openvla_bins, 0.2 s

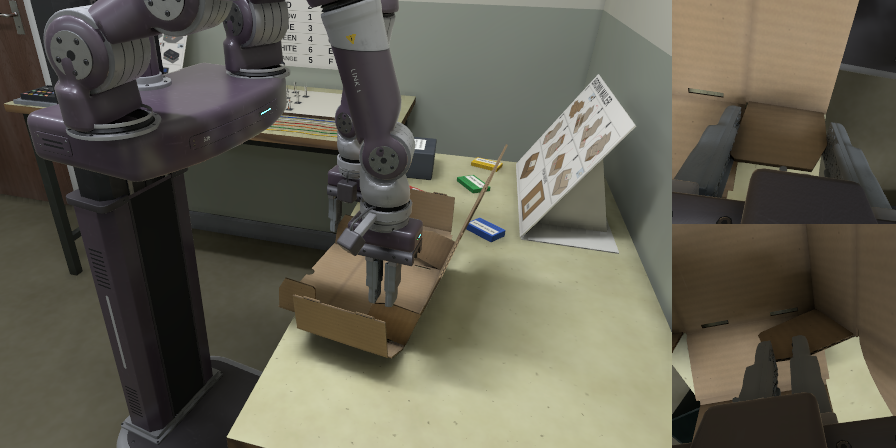R 70 103 755, 2 88 47, 91 18 -37, 15. L 34 9 1009, -2 87 49, -90 -23 38, 66. Base. Camera 549, 1 -87 -49

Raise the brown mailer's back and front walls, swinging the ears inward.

125 129 131 132 124 134 31 128 128 128 128 128 128 156 128 128 128
